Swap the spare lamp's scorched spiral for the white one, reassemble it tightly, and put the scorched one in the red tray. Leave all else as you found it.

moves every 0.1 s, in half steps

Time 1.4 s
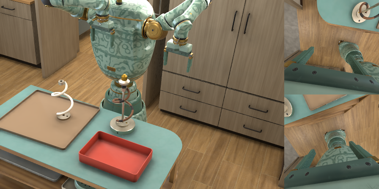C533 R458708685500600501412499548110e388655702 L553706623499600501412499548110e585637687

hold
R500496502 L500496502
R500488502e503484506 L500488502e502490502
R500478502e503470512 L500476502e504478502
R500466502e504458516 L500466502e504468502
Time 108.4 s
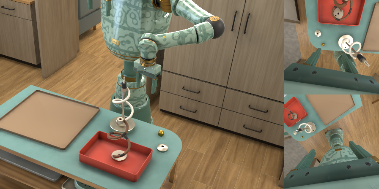C533 R457652651500600501425499566110e401594696 L517712576500600501416500555067e583642598

L548596464498496500503
L549598466500496500500
L547596467500496500500
L545596467498496500500
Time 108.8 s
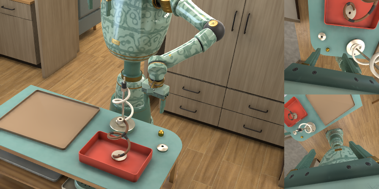C533 R457652651500600501425499566110e401594696 L527732568500600502415499552070e584646599

L545596467498496500500
L545598467498496500500
L543594469498496500500e475532491
L537590472
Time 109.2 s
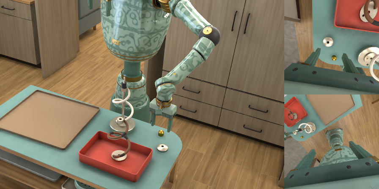C533 R457652651500600501425499566110e401594696 L536752561500600501413500549070e581652598

L526578477498498500500
L515570490500498500500
L506552497
L502536500
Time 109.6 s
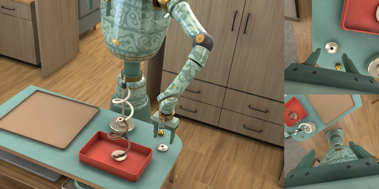C533 R457652651500600501425499566110e401594696 L539766559500600501413500549070e575660597

L500518500
L498508502
hold
hold
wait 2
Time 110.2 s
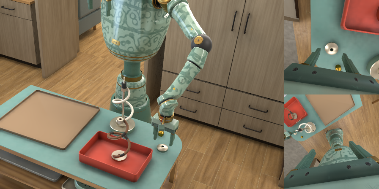C533 R457652651500600501425499566110e401594696 L539768559500600501413500549070e573662597

L500512500
L500528500
L498540500
L500542500
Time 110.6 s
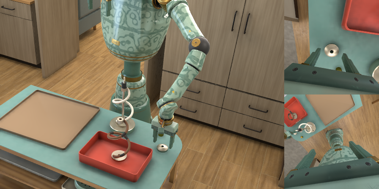C533 R457652651500600501425499566110e401594696 L539773559500600501413500548070e571665597

L500532500
L500520500
L500508500
hold
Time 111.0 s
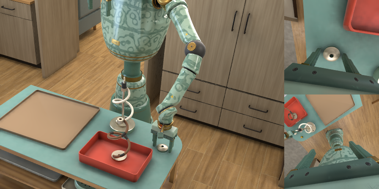C533 R457652651500600501425499566110e401594696 L539778559500600501413500549070e568669598

L500500500
hold
L500500502500500500469
hold
hold
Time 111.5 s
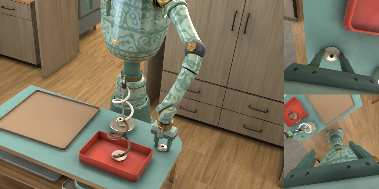C533 R457652651500600501425499566110e401594696 L539778559500600501413500548051e568669598

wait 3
L500488500
L500476500
L500454500
L498436502
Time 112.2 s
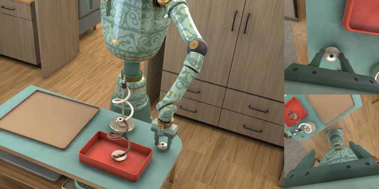C533 R457652651500600501425499566110e401594696 L539773559500600501413500549051e570666598

L491422507500498500500
L483414512500496500500
L476406519500492500500
L469400526502490500500
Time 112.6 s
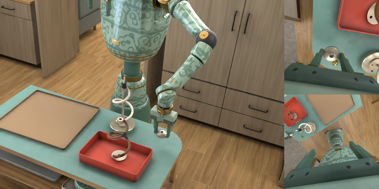C533 R457652651500600501425499566110e401594696 L536756561500600500411500546051e579655598

L463396528502488500500
L461394528502488500500
L461394530500488500500
L459394531500488502500
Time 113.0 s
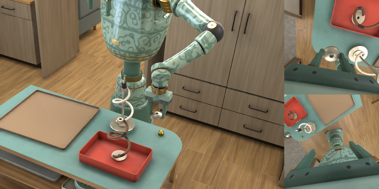C533 R457652651500600501425499566110e401594696 L528734567500600500408500539051e585646599

L459394531502488502500
L459394531502488500500
L457398531502488500500
L454404535502490500500e489480489
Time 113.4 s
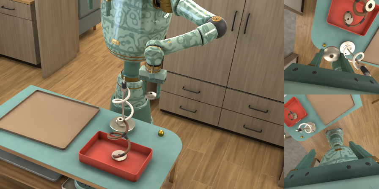C533 R457652651500600501425499566110e401594696 L522715572500600500405500532051e586642600

L444420540502490500500e474486481
L435438547502488500500e463490474
L426462557502488500500e446498468
L422478559500490500500e440504466
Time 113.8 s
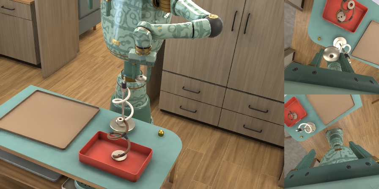C533 R457652651500600501425499566110e401594696 L508699583500600500403500523051e579639595

L433490550500492500500
L454498535502494502500
L476500519
hold
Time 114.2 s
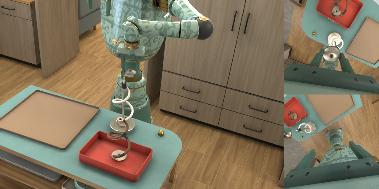C533 R457652651500600501425499566110e401594696 L498698590500600501402500519051e570640591

hold
hold
hold
L493502507
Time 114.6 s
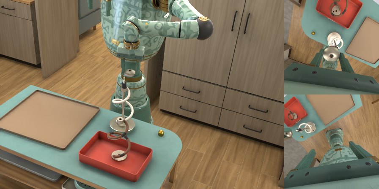C533 R457652651500600501425499566110e401594696 L497698590500600501402500519051e570640591

L485506512
L476512519498500500500
L470518521
L476522517
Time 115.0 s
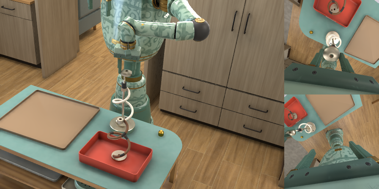C533 R457652651500600501425499566110e401594696 L493700594500600500402500519051e565642589

L487524509
L496526504
L502526502
L502526502
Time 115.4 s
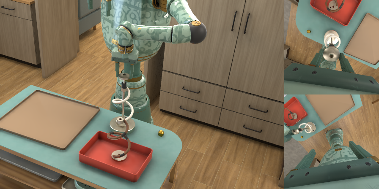C533 R457652651500600501425499566110e401594696 L491706595500600500402500519051e564645589

L500526500
L500524500
L500522500
L500516502
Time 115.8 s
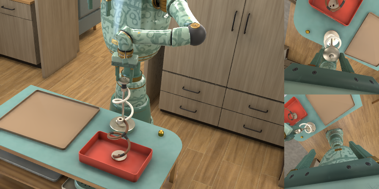C533 R457652651500600501425499566110e401594696 L491711595500600500402500519051e563647589

L500508502
hold
L500502500
hold
hold
L500500500
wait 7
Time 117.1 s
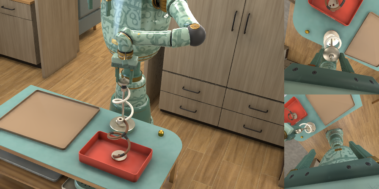C533 R457652651500600501425499566110e401594696 L491712595500600500402500519051e563647589

L500500500500500500518
hold
hold
hold
L500496502
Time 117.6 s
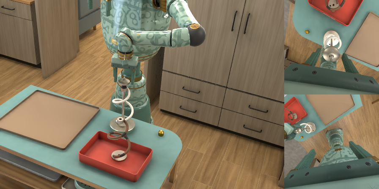C533 R457652651500600501425499566110e401594696 L491713595500600500402500519069e563647589

L500490502
L500480500
L500460500
L502444502
